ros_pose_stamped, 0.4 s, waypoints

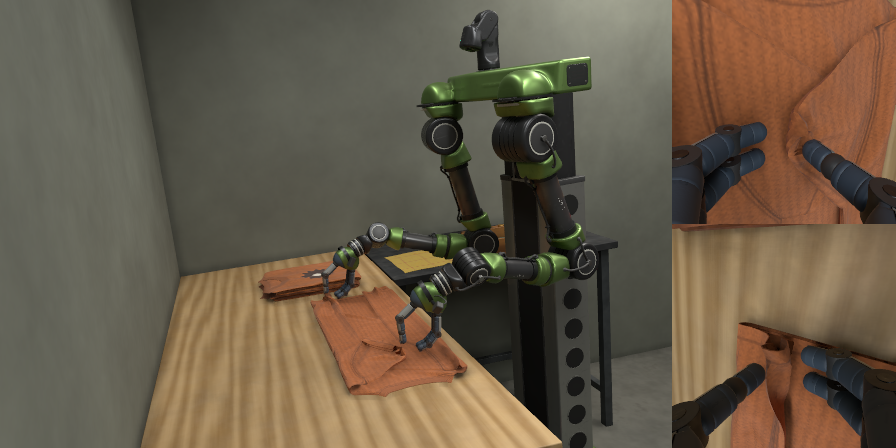R 481 -295 42, 50 -5 -86, -86 -12 -49, 29, tips 0 -24 146, 12 22 147, -12 22 147. L 432 222 46, 46 -5 -89, 86 -24 45, 28, tips 0 23 145, 12 -22 146, -12 -22 146. Base. Camera 958 1497 646, -27 -94 -20, -95 30 -12
right_pose: {position: {x: 0.4807, y: -0.2954, z: 0.0425}, orientation: {x: -0.718, y: 0.645, z: -0.211, w: 0.154}}
right_gripper: {position: 0.0285}
right_thumb: {thumb_x: 0.0000, thumb_y: -0.0236, thumb_z: 0.1457}
right_index: {index_x: 0.0115, index_y: 0.0218, index_z: 0.1472}
right_middle: {middle_x: -0.0115, middle_y: 0.0222, middle_z: 0.1469}
left_pose: {position: {x: 0.4316, y: 0.2224, z: 0.0464}, orientation: {x: 0.769, y: 0.595, z: 0.171, w: 0.162}}
left_gripper: {position: 0.0280}
left_thumb: {thumb_x: 0.0000, thumb_y: 0.0233, thumb_z: 0.1452}
left_index: {index_x: 0.0115, index_y: -0.0217, index_z: 0.1462}
left_middle: {middle_x: -0.0115, middle_y: -0.0218, middle_z: 0.1463}
base: {forward: 0.0000, left: 0.0000, turn_left: 0.000}

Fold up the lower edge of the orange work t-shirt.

right_pose: {position: {x: 0.4559, y: -0.2957, z: 0.1176}, orientation: {x: -0.784, y: 0.614, z: -0.073, w: 0.048}}
right_gripper: {position: 0.0287}
right_thumb: {thumb_x: 0.0000, thumb_y: -0.0235, thumb_z: 0.1458}
right_index: {index_x: 0.0115, index_y: 0.0219, index_z: 0.1472}
right_middle: {middle_x: -0.0115, middle_y: 0.0219, middle_z: 0.1472}
left_pose: {position: {x: 0.4280, y: 0.1975, z: 0.1183}, orientation: {x: 0.822, y: 0.563, z: 0.066, w: 0.055}}
left_gripper: {position: 0.0276}
left_thumb: {thumb_x: 0.0000, thumb_y: 0.0231, thumb_z: 0.1452}
left_index: {index_x: 0.0115, index_y: -0.0218, index_z: 0.1460}
left_middle: {middle_x: -0.0115, middle_y: -0.0217, middle_z: 0.1464}
